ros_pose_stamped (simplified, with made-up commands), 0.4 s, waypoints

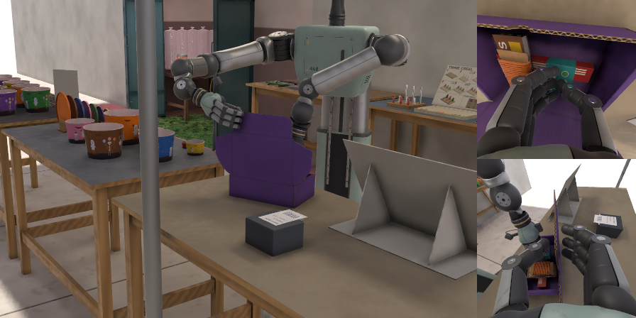R 664 -98 278, 1 94 -34, 100 -1 -2, 20, tips 0 -21 145, 23 17 147, 0 17 147, -23 15 147. L 578 27 71, 20 -18 -96, 4 98 -18, 0, tips 0 8 145, 23 -4 146, 0 -6 147, -23 -1 146. Base. Camera 2277 805 625, -84 -47 -25, -49 87 1
right_pose: {position: {x: 0.6642, y: -0.0978, z: 0.2780}, orientation: {x: -0.587, y: -0.571, z: -0.403, w: 0.409}}
right_gripper: {position: 0.0200}
right_thumb: {thumb_x: 0.0000, thumb_y: -0.0206, thumb_z: 0.1446}
right_index: {index_x: 0.0230, index_y: 0.0166, index_z: 0.1467}
right_middle: {middle_x: 0.0000, middle_y: 0.0172, middle_z: 0.1466}
right_ring: {ring_x: -0.0230, ring_y: 0.0152, ring_z: 0.1469}
left_pose: {position: {x: 0.5784, y: 0.0267, z: 0.0710}, orientation: {x: 0.010, y: 0.991, z: -0.091, w: 0.102}}
left_gripper: {position: 0.0000}
left_thumb: {thumb_x: 0.0000, thumb_y: 0.0076, thumb_z: 0.1446}
left_index: {index_x: 0.0230, index_y: -0.0044, index_z: 0.1456}
left_middle: {middle_x: 0.0000, middle_y: -0.0064, middle_z: 0.1474}
left_ring: {ring_x: -0.0230, ring_y: -0.0014, ring_z: 0.1456}
base: {forward: 0.0000, left: 0.0000, turn_left: 0.000}

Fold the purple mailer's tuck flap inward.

right_pose: {position: {x: 0.6650, y: -0.0981, z: 0.2777}, orientation: {x: -0.587, y: -0.570, z: -0.403, w: 0.410}}
right_gripper: {position: 0.0068}
right_thumb: {thumb_x: 0.0000, thumb_y: -0.0144, thumb_z: 0.1456}
right_index: {index_x: 0.0230, index_y: 0.0087, index_z: 0.1467}
right_middle: {middle_x: 0.0000, middle_y: 0.0093, middle_z: 0.1467}
right_ring: {ring_x: -0.0230, ring_y: 0.0058, ring_z: 0.1470}
left_pose: {position: {x: 0.5784, y: 0.0274, z: 0.0670}, orientation: {x: 0.014, y: 0.991, z: -0.090, w: 0.101}}
left_thumb: {thumb_x: 0.0000, thumb_y: -0.0208, thumb_z: 0.1263}
left_index: {index_x: 0.0230, index_y: 0.0099, index_z: 0.1385}
left_middle: {middle_x: 0.0000, middle_y: 0.0127, middle_z: 0.1380}
left_ring: {ring_x: -0.0230, ring_y: 0.0120, ring_z: 0.1385}
base: {forward: -0.0001, left: -0.0002, turn_left: 0.000}
